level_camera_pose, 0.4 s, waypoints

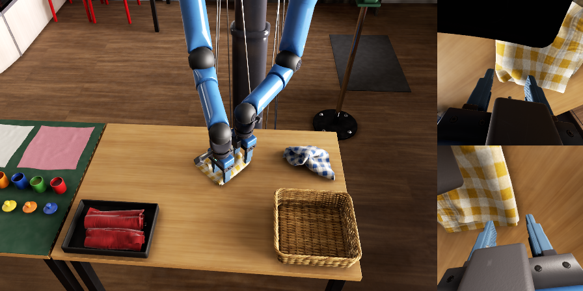R -26 1102 922, -1 100 6, 63 5 -77, 51. L 56 1102 1018, -3 100 4, -63 -5 77, 53. Base. Camera 1156, -2 72 70, 100 3 0
R493775480499600506563505423051 L514776504497600504437495577053 B500500500

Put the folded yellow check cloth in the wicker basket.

R494776481500600506564504423047 L516776504496600503437495577049
